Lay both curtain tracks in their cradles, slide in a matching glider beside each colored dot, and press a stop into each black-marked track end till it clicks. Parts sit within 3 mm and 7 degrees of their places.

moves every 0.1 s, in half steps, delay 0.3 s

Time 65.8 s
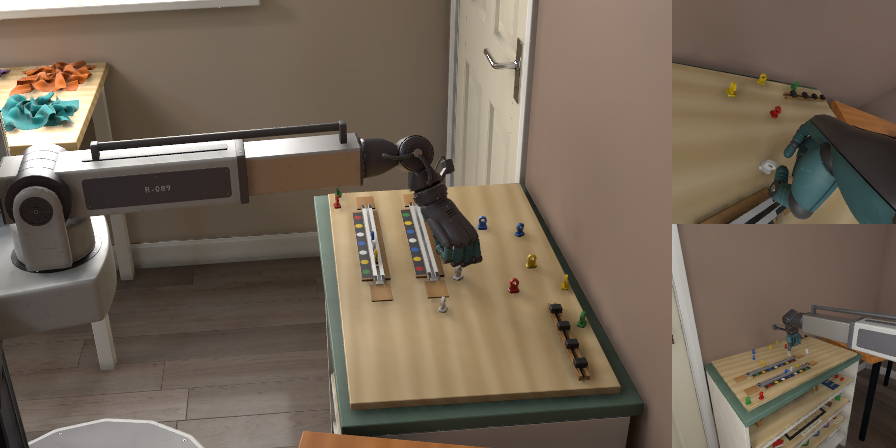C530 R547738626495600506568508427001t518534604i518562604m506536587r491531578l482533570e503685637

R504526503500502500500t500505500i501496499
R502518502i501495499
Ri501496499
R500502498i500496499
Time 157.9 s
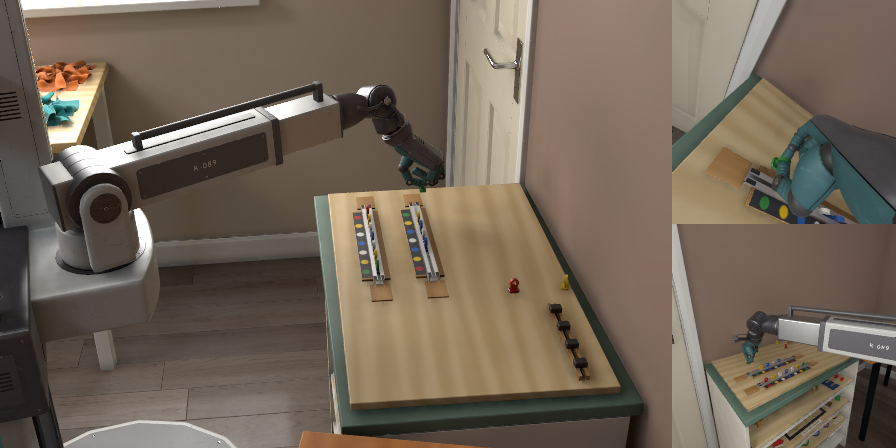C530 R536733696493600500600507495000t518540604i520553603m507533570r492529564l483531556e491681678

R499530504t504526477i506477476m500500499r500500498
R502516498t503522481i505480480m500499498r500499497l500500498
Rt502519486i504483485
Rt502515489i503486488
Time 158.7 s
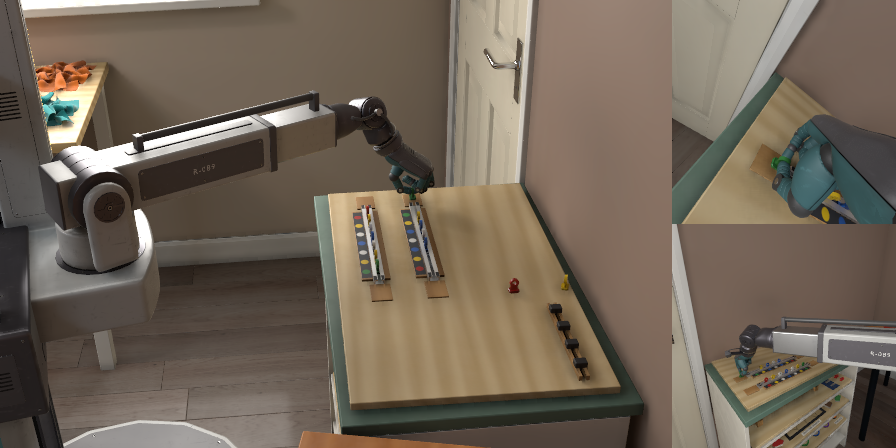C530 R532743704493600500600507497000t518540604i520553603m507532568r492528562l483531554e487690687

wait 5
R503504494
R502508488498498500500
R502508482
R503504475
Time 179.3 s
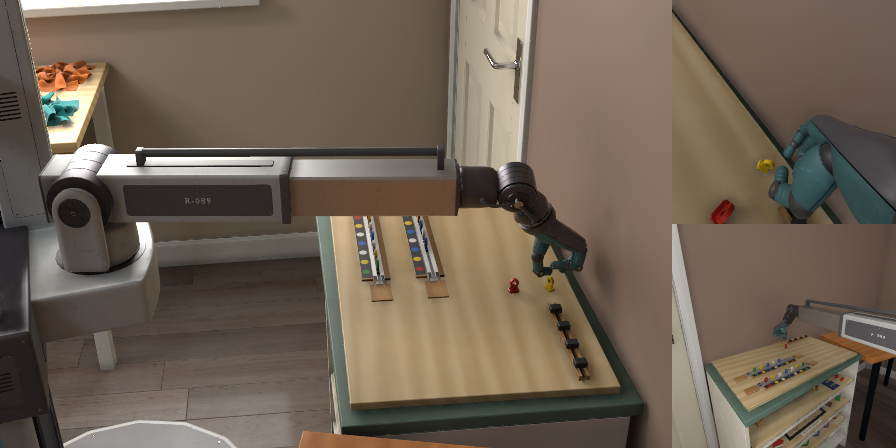C530 R592739613494600495595507531001t517533604i518562605m506536586r491531578l482532570e545685606

hold
R500506502
R499512506500498498500
R497520508500496498500
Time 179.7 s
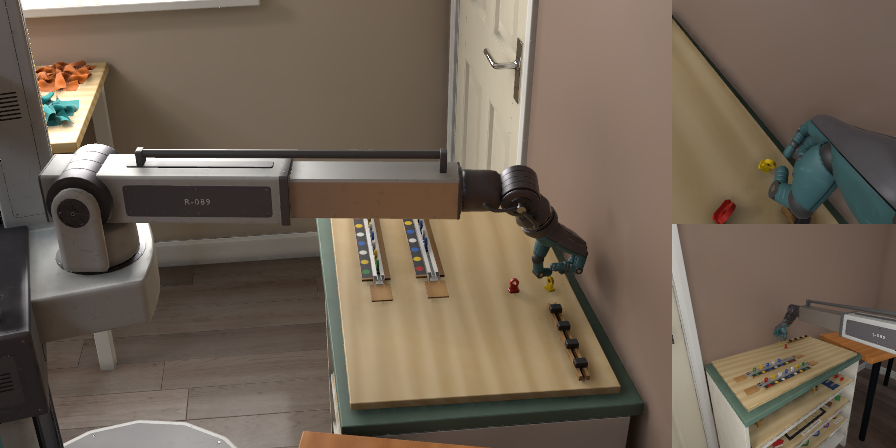C530 R592739613492600498594508532001t517533604i518562605m506536586r491531578l482532570e545686604

R495528507500496500500t500501500i500498499
R497524504t500505500i501495499
R500518502500498500500
Ri501495499
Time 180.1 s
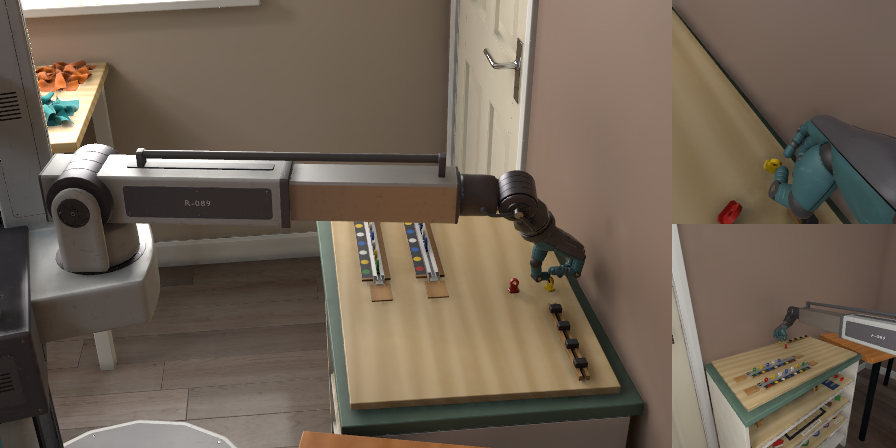C530 R591742615493600498594507534001t517533604i518562605m506536586r491531578l482532570e545688605

R500502500i500495499
Rt500501500i500495499
Rt500502500
Rt501504496i501495496l501500500
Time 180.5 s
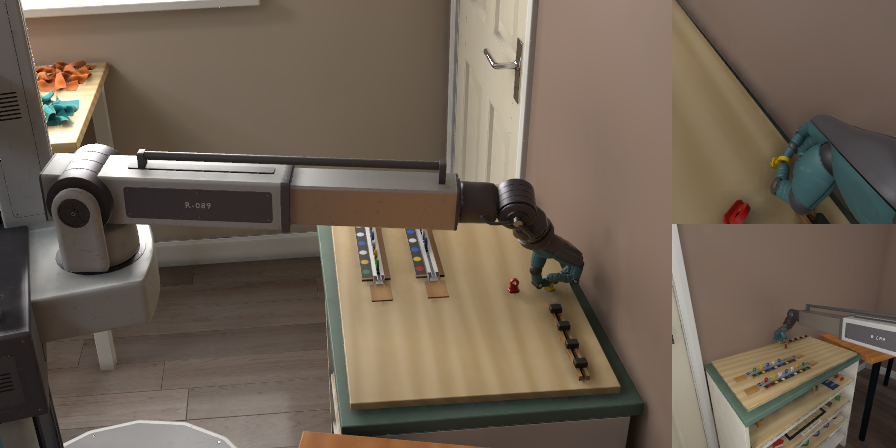C530 R591746615493600497594507535000t517538604i519557604m506536586r491531578l482532570e545692605

Rt503516487i504485487m500499497r500499496l501500498
Rt504525477i506478476m500498496l502499496
Rt505528475i507476474m500498496r501499496
R500498500t505529474i507475473m500498496r500499496l502500496
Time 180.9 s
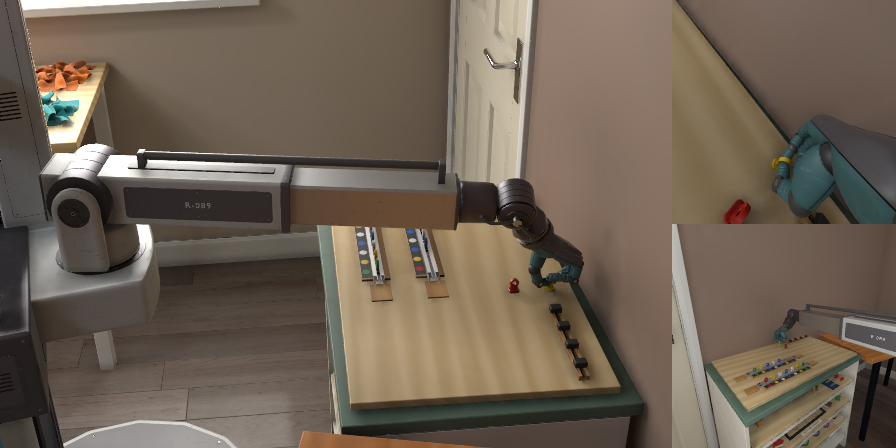C530 R591746615493600497594507535000t518539604i520553603m506536586r491531578l482532570e545692605

R500488500m500498496r500499496l501499496
R500476500i507475472m500499496r500499496l501499496
R492464501500502500500t505528473m500499496r500499496l501499496
R476456501500506500500m500499496r500499496l501500497
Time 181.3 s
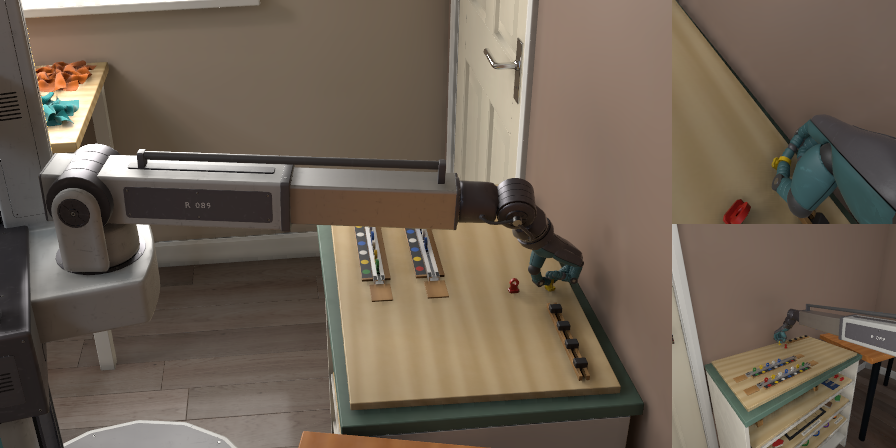C530 R591745615493600497593507535000t518540603i520554603m506534581r492530574l483531565e545691605

R446458503500512500500m500499496r500499496l501500498
R418470504500516500500m500499496r500499496l500500498
R400482505500520500500
R392490506500522502500m500500497r500500496l500501499
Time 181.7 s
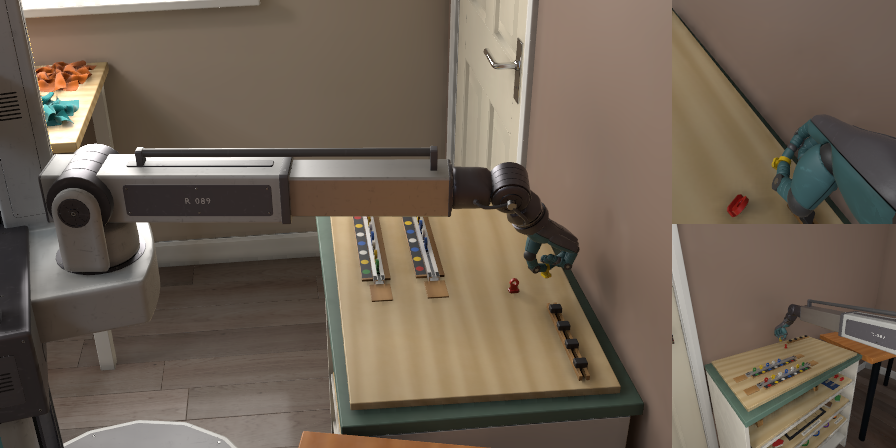C530 R587737615493600498595507532000t518540604i520554603m506532576r492529569l484530560e542685605

R388498506500522502500
R388504504500522502500
R392512506500522502500m500501498r500501498
R402522506500520502500
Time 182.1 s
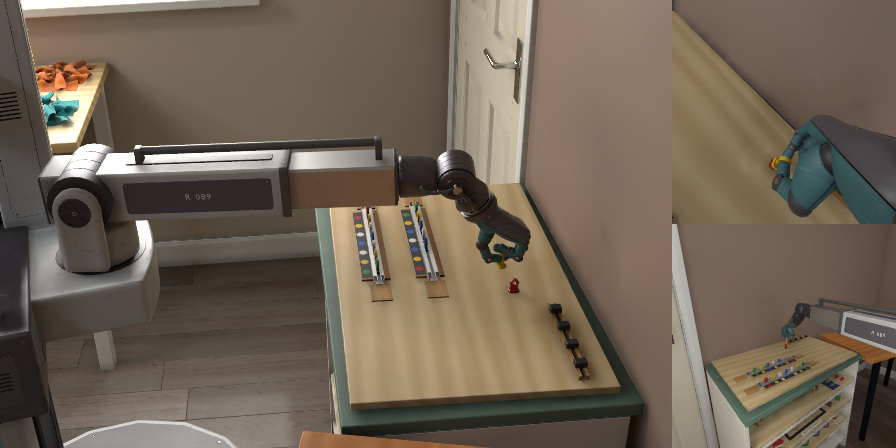C530 R564733616494600499598507516000t518540604i520554603m507532572r492528566l483530557e519681609

R428532503500516502500
R456536502500510502500
R480536501
R496530501
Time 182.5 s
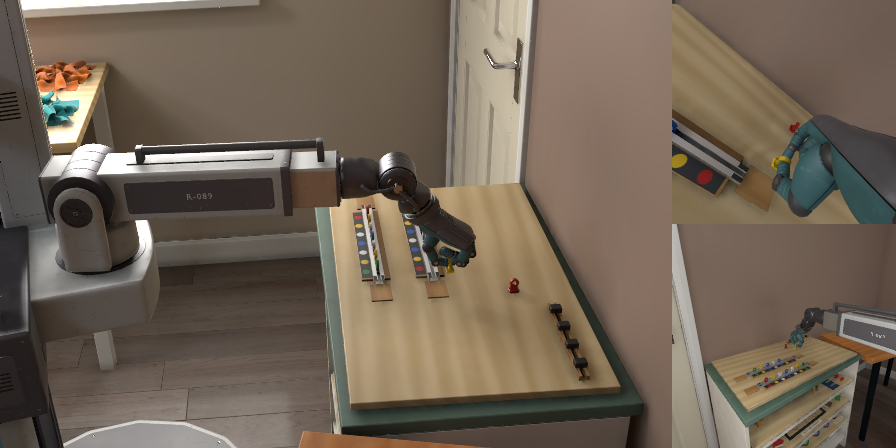C530 R541736618494600500600506501000t518540604i520554603m507533570r492529565l483531557e494683614

R502516500
hold
hold
hold
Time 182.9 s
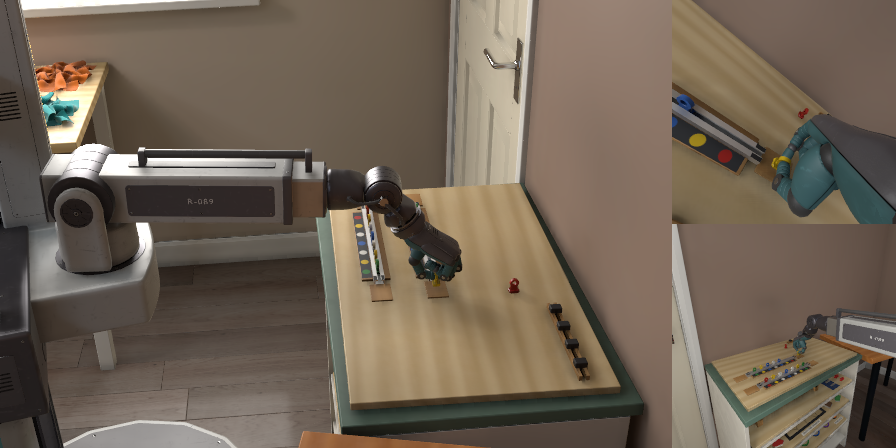C530 R537743618493600500600507498000t518540604i520554603m507533570r492529565l483531557e488689615

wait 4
R501506504502500502500
R501508508507498505500
R502508514509498505500
R500508518507498505500
R500506528
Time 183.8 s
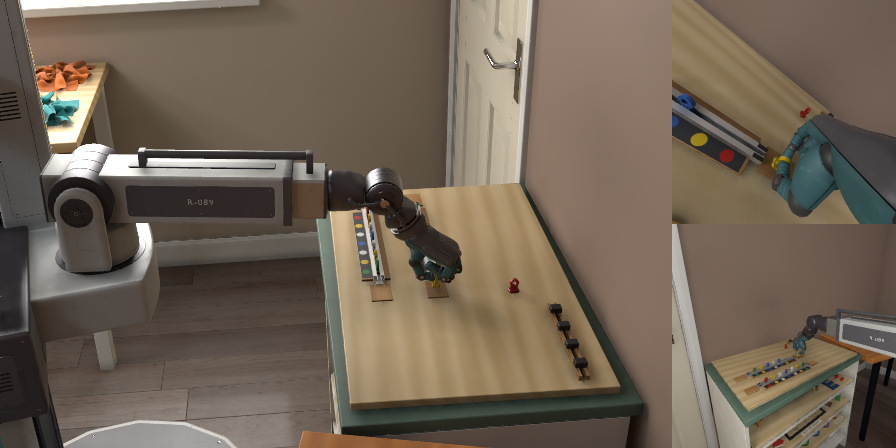C530 R537744618492600502600508498000t518540604i520554603m507533570r492529565l483531557e488690615

R500502534
R500502532
R499502526
R500502516
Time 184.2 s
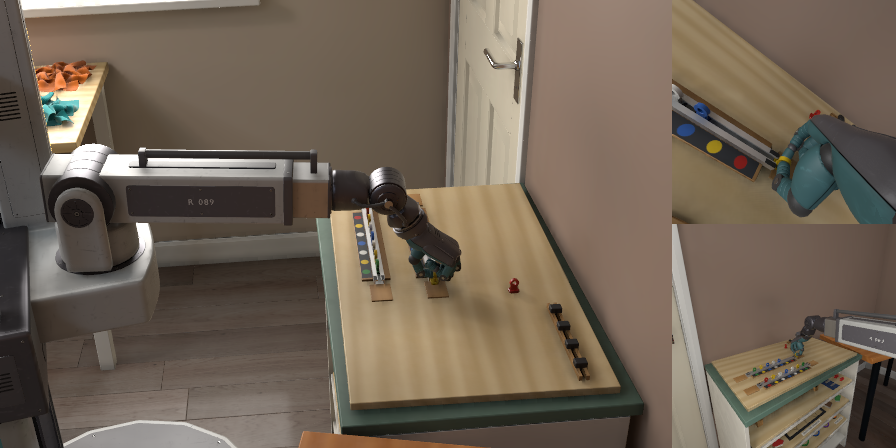C530 R537745624489599505599511500000t518540604i520554603m507533570r492529565l483531557e490690616

hold
hold
R501502508
R500502518
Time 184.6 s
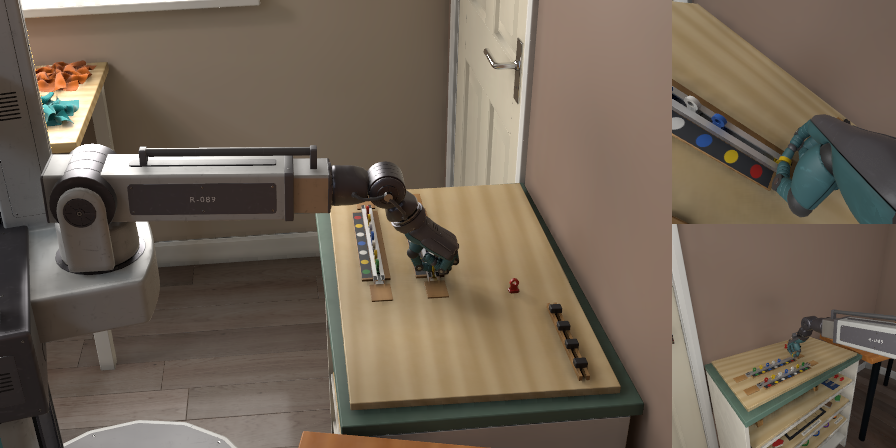C530 R536745628489599505599511500000t518540604i520554603m507533570r492529565l483531557e490690621

R500502532500502500500
R500502544
R498502551500502500500
R498502551
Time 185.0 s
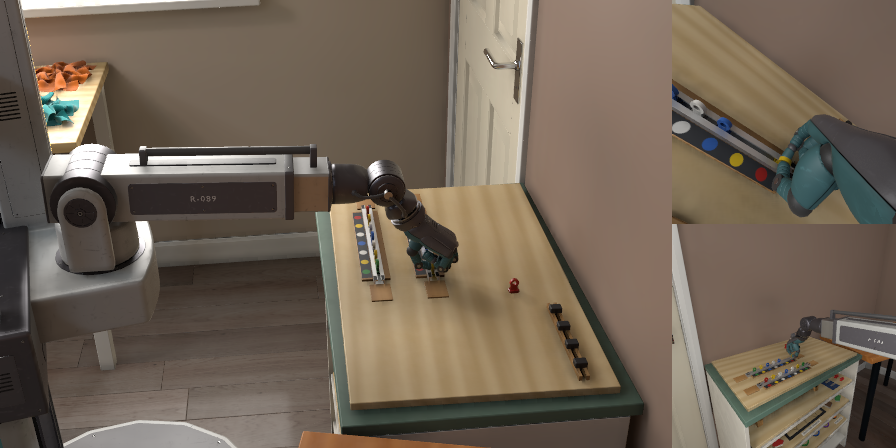C530 R536745631489599505599511499000t518540604i520554603m507533570r492529565l483531557e490690622

R499502538502502500500
R499502522
R501502510
hold
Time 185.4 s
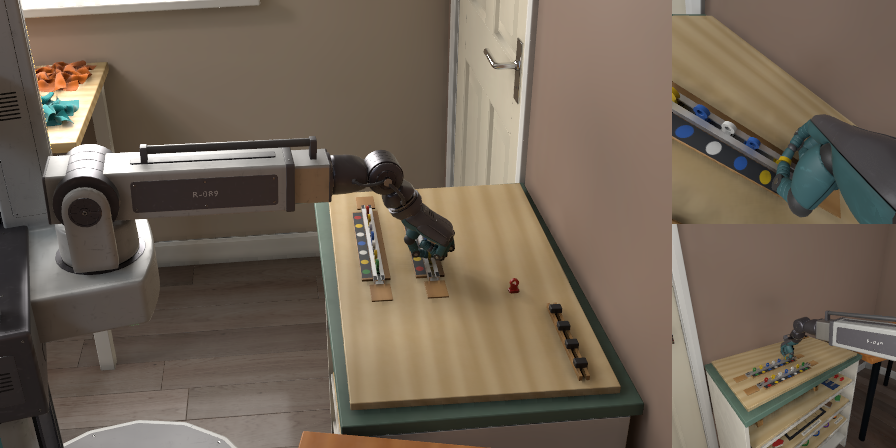C530 R536745642489599505599511498000t518540604i520554603m507533570r492529565l483531557e489690631

R502502500
hold
Rt503523481i505479480r500500498l501500500
Rt501509494i502492494r500500499l501500500
Rt500499500i500501500r500500501l500500501
Rr500500501l500500501
Rt500499500i500501500r499500500
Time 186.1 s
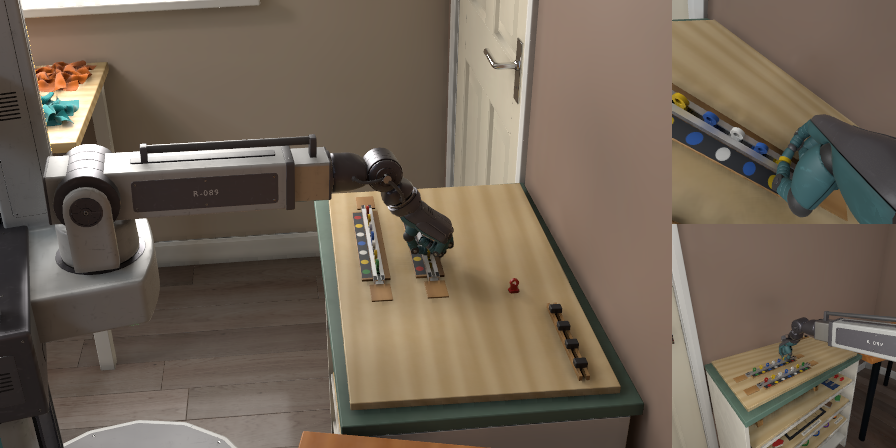C530 R536745644489599506599511498000t518540604i520554603m507533570r492529565l483531557e489690633

Rt500499501i500501501r500500499
Rt500497500i499503501
Rt500492501i499509502m500500504r500500503l500500502
Rt500493501m500501506r500500505l499500505
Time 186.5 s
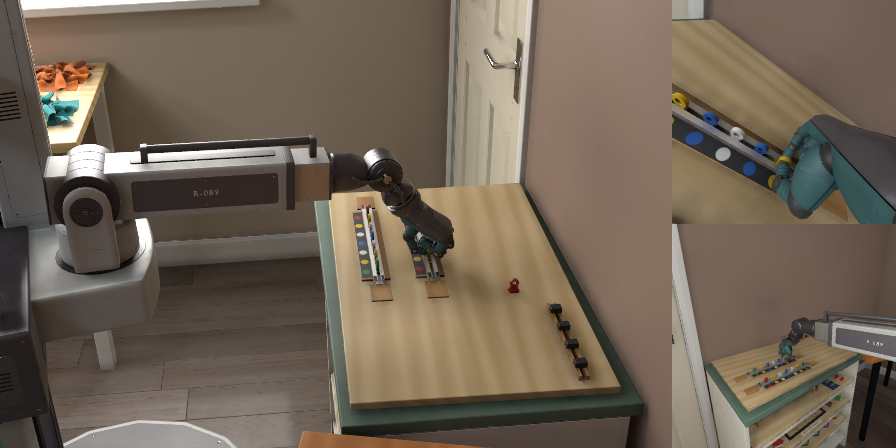C530 R536745644489599506599511498000t518539604i520555603m507533570r492529566l483531557e489690633

Rt500497500i499505501m500502511r499502509l500500505
R500498500t500501499i500501500m500501506r499502508l500501509
R500490500m500500507r499502506l500501508
R502480500i500499500m500501505l499502507
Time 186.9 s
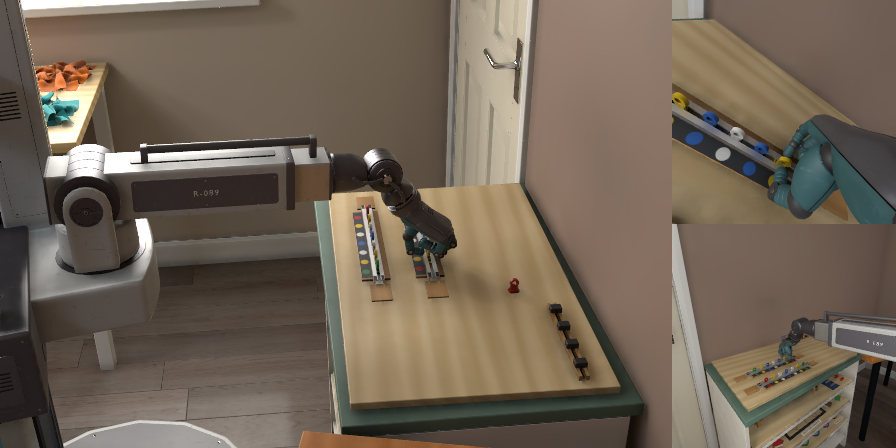C530 R536745644489599506599511498002t518531605i519563605m507533575r492529570l482531560e489691633

R504472498500502500500m500501505l500501502
R507468493500508500500l500501502
R518472486498522500500m500501502
R529478478498536500500r500500501
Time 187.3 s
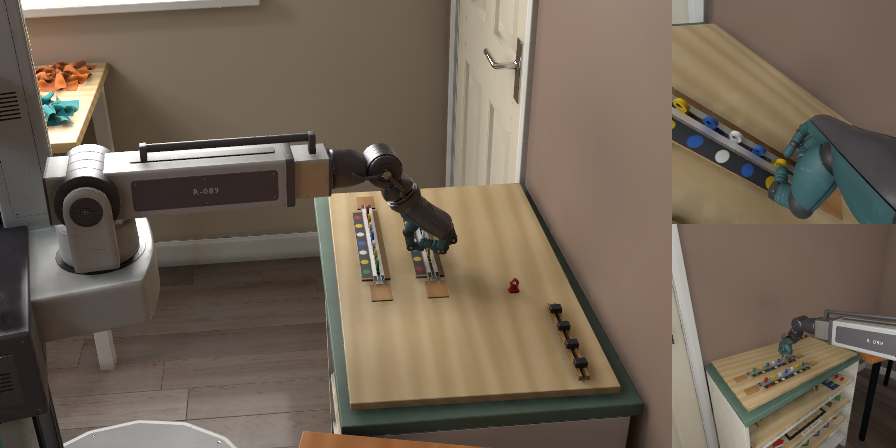C530 R536742644489599506599511497001t518533604i519563605m507534584r491531578l482532569e489689633

R538486469498548500500m500501501
R546492462498556500500
R550496461498560500500r500500499
R550498461496562499500
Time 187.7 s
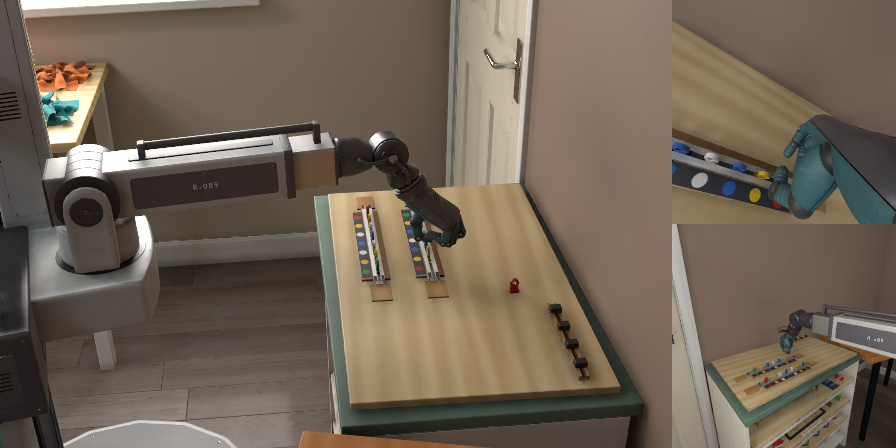C530 R540736640491599507597511477001t518533604i518562605m507535586r491531579l482532570e492684634

R549500459496562501500
R549502459496562501500
R549502459496562501500
R550502461498562500500
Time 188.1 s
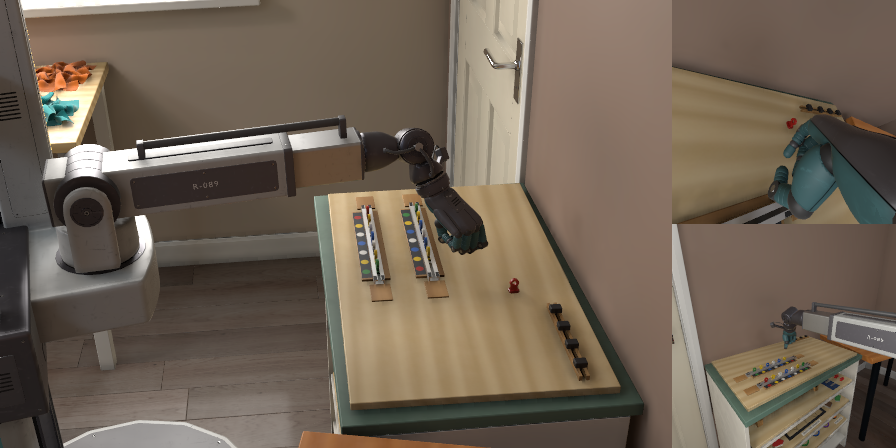C530 R551735631495599509576510436001t518533604i518562605m507536586r491531579l482532570e503682637

R550506461498562502500
R548510462496560502500
R540512467496550502500
R533512474498542502500
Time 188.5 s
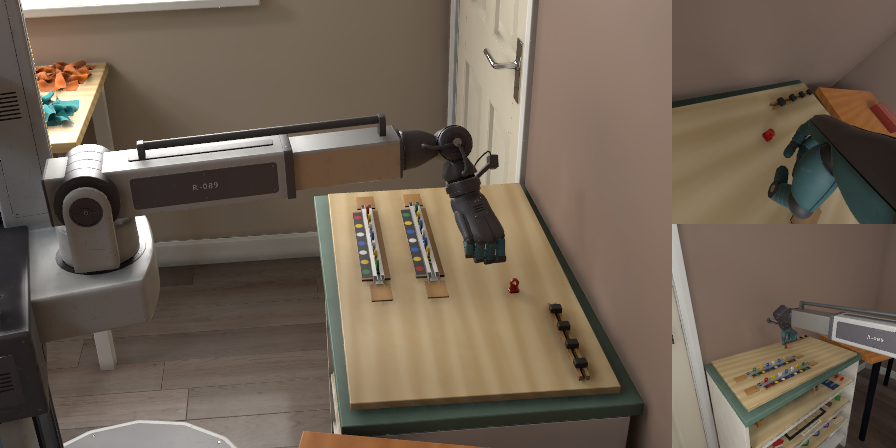C530 R562736622499600509538509408001t518533604i518562605m507536586r491531579l482532570e521683638

R524510481500530502500
R515506490500516500500
R505502495500506500500
hold
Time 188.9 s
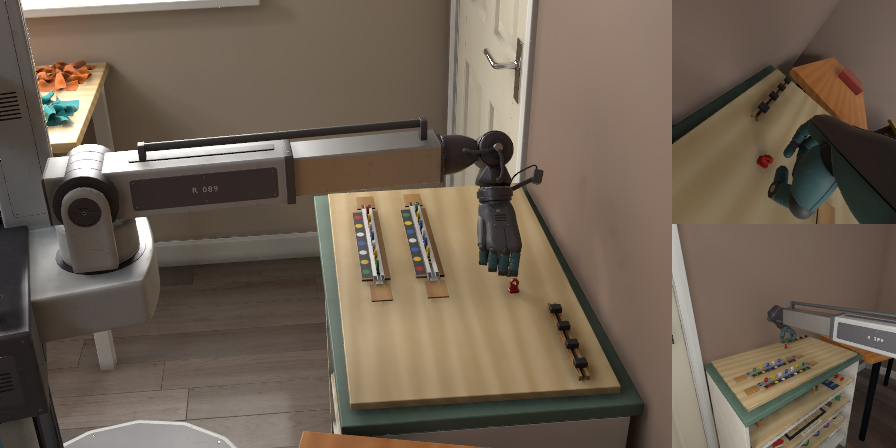C530 R570738616500600508502508400001t518533604i518562605m507536586r491531579l482532570e539685637

hold
hold
R504506501500496500500
R506514501498494500500
R506522501498492500500
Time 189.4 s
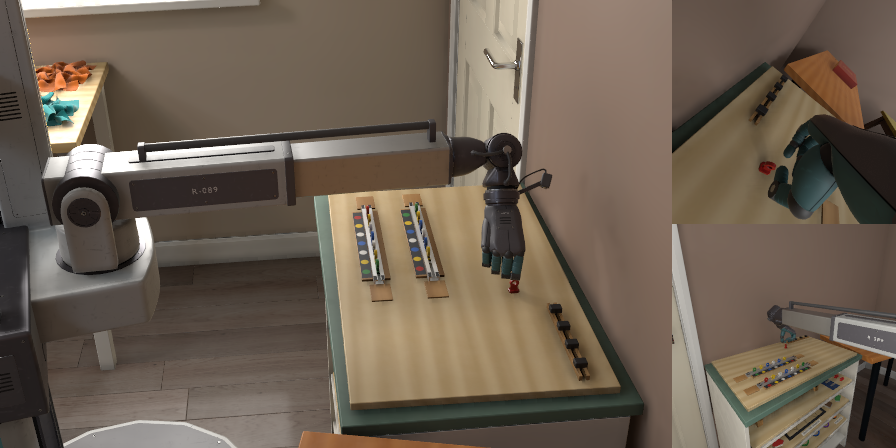C530 R571739615500600508497508400001t518533604i518562605m507536586r491531579l482532570e543685636

R506528501500490500500t500501500i500498499
R504526501500492500500t500505500i501495499
R502520500
R500510500i501495499
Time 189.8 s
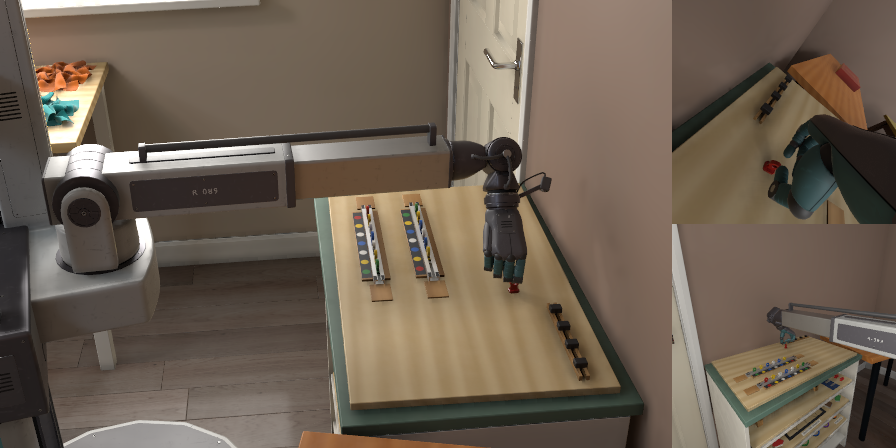C530 R572741615500600507501507400001t518533604i518562605m507536586r491531579l482532570e543688636

Rt500502500i501495499
Ri500495499
Rt500502500
Rt501504497i501495497r500500499
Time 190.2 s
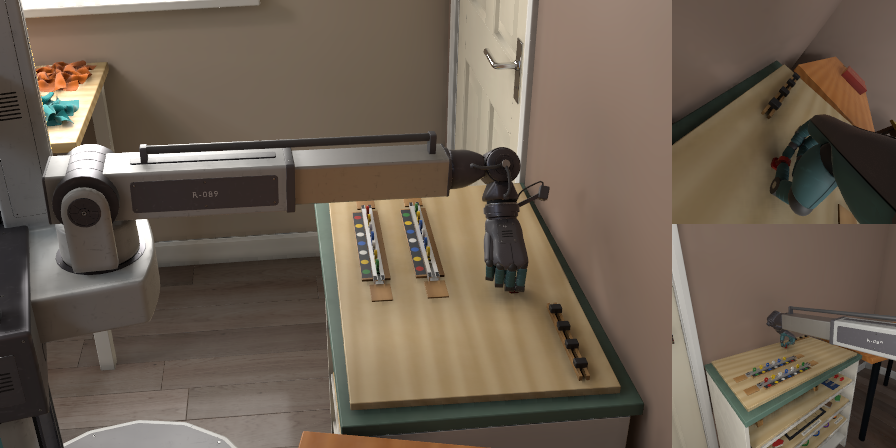C530 R572746615499600507505507400000t518538604i519557604m507536586r491531579l482532570e543692636

Rt503517488i504485487m500499497r500499496l501499498
Rt504526477i506478476m500498496l501499496
Rt505528474i507476473m500498496r500499496l502499496
Rt504528475i506476474m500498496r500499496l502500496
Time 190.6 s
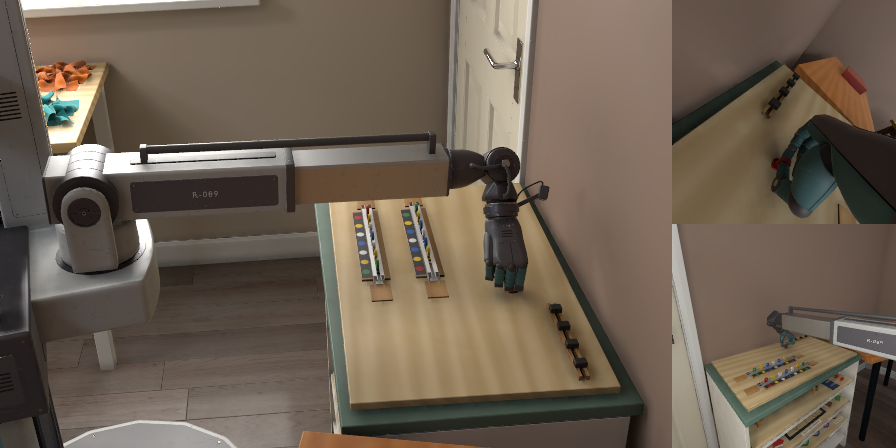C530 R572746615500600507505507400000t518539604i520554603m507536586r491531578l482532570e543692636

R500492498t504525479i506479479m500498496r500499496l502500496
R500480498t503521484i505481483m500499496r500499496l501499496
R498464500500496500500t502517487i504484486m500499496r500499496l500499496
R492456501500490500500t501515489i503486488m500499496r500499496l500499496
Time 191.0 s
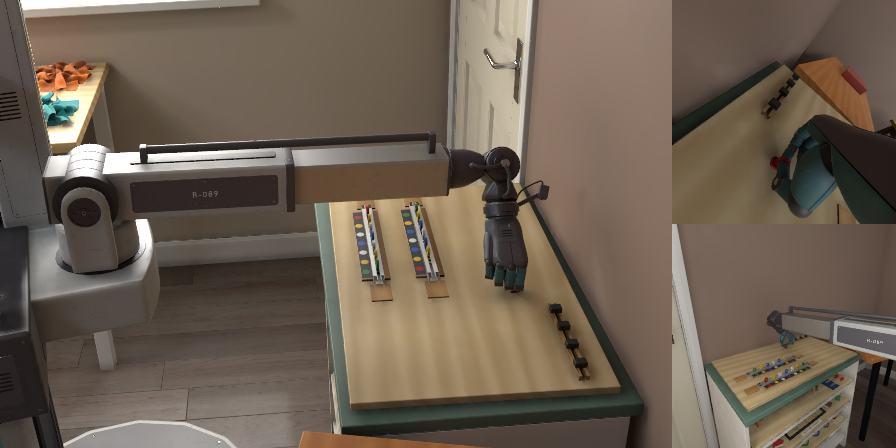C530 R572746615500600507505507400000t518540604i520553603m507534582r491530574l483531565e543692636

R480458503500474500500m500499496r500499496l500500497
R466464502500458500500t502515489i504485488m500499496r500499496l500500498
R456476504500446500500t502517487i504484486m500500496r500500496l500501498
R450486504500440500500t503520484i505481483r500500496
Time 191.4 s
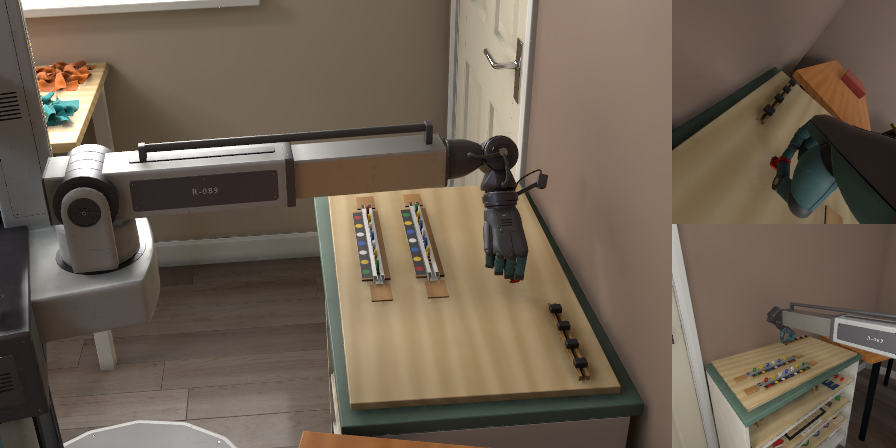C530 R571738615499600507508507401000t518540604i520553603m507532577r492529570l484530560e541685636

R448494505500436500500t503523481i505479480m500501498
R448498505500434500500t504525478i506478477m500501498r500500497
R448500505500434500500t505527474i507476473
R448502505500436500500t505529472i507475471r500501498
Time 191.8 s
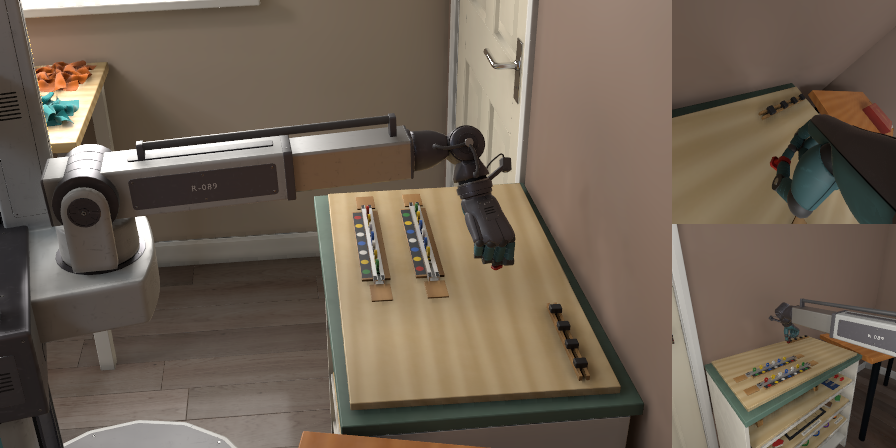C530 R562733616496600506546507411000t518540604i520553603m507532572r492528566l483531556e523681633

R448504505500436500500
R448506505500436500500
R452514502500440500500
R458524503500446500500
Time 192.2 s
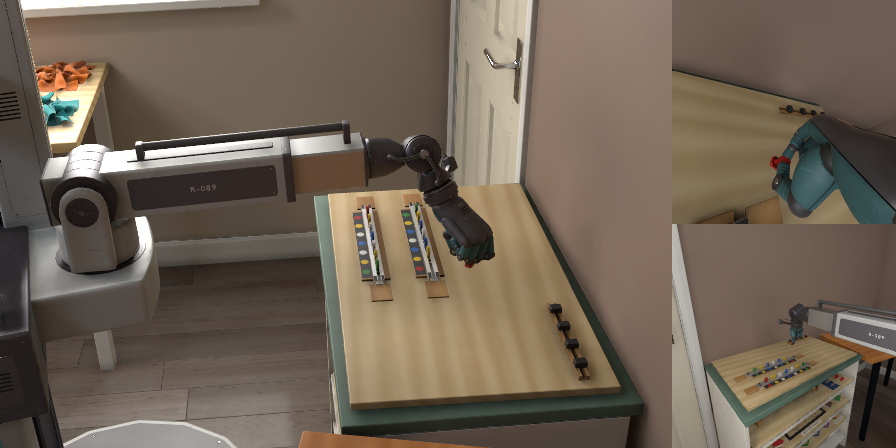C530 R550732617494600504583507445000t518540604i520553603m507533570r492528564l483531556e503681626

R472534502500462502500
R484538500500478502500
R494534501500490502500
R500526500
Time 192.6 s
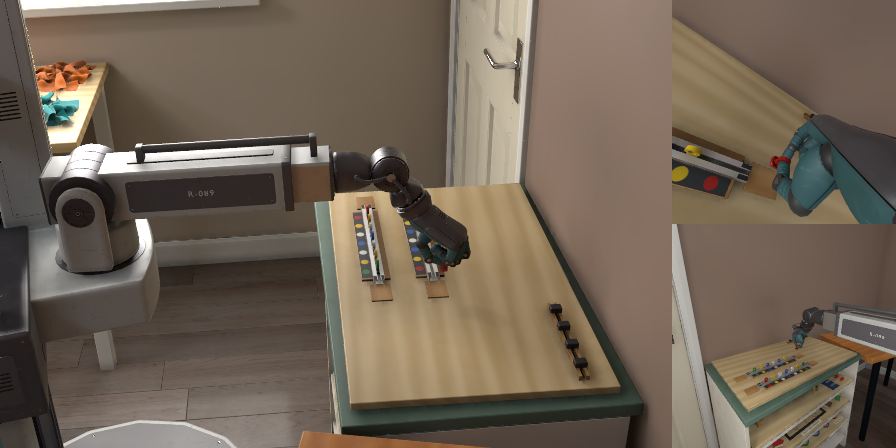C530 R539736618493600500599507487000t518541604i520554603m507533570r492529564l483531556e490683617

R502514500
hold
hold
hold
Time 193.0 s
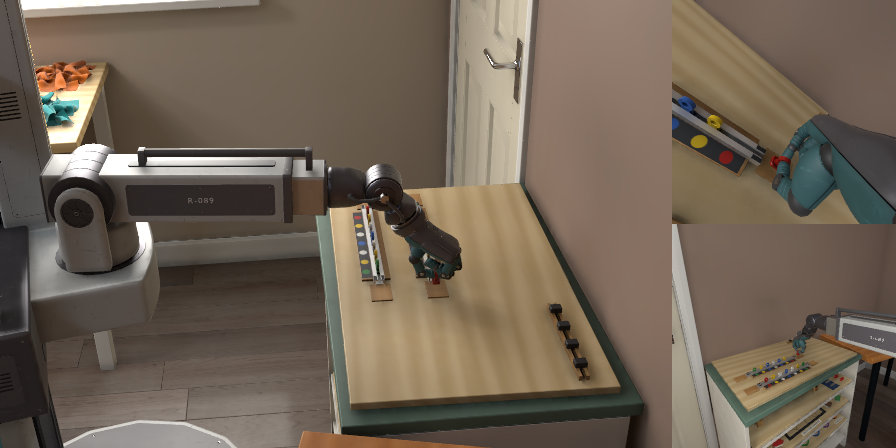C530 R537743618492600500600508498000t518541604i520554603m507533570r492529564l483531556e488689615

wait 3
R502502500
hold
R502500500
hold
hold
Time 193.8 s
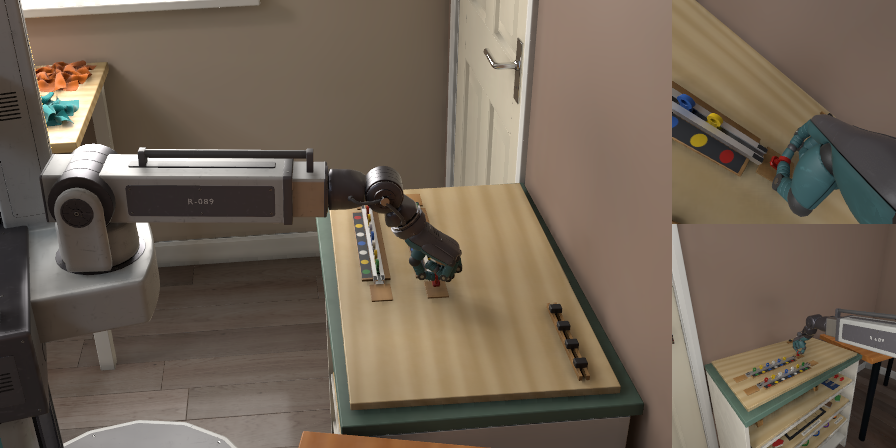C530 R537743618492600500600508497000t518541604i520554603m507533570r492529564l483531556e488689615

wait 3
R502502502496498501500
R501504504490496501500
R501506506486496502500
R501506506486498502500
R502504512490498501500
